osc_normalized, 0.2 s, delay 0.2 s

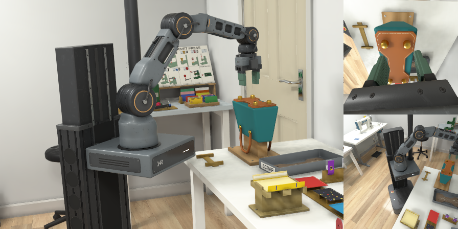R 283 478 294, 1 0 -100, 54 84 1, 52. Base. Camera 1114 -1377 543, -54 82 -18, 84 54 -6

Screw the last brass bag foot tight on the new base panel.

[-0.031, -0.069, 0.039, 0.000, 0.000, 0.000, -0.11, 0.000, 0.000, 0.000]
